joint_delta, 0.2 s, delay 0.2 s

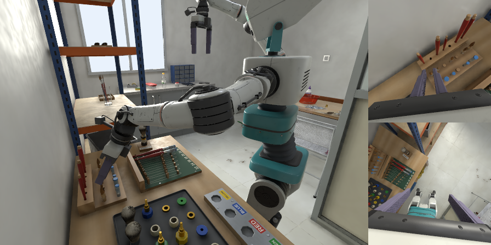R joints 146 -4 -123 43 152 -111 42, 440 -27 1338, 0 0 -100, 0 -100 0, 128. L joints 102 96 -115 101 61 -58 54, 424 629 917, 37 33 -87, 63 -78 -2, 22. Torso joints 397. Base. Camera -148 869 1316, 59 -73 -34, -78 -62 -2

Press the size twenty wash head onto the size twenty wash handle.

R500500500501500500500500 L493493492488498521524500 B500500500
